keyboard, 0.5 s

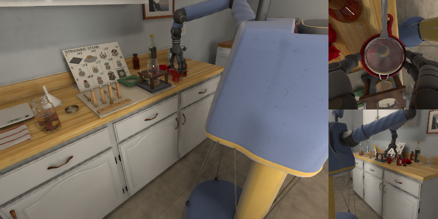R 82 417 1269, 1 99 -15, 44 -14 -89, 111, tips 0 -70 176, 15 65 178, -15 63 178. Base. Camera 1426, -1 52 86, 100 2 0

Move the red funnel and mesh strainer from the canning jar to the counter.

> f2 x15
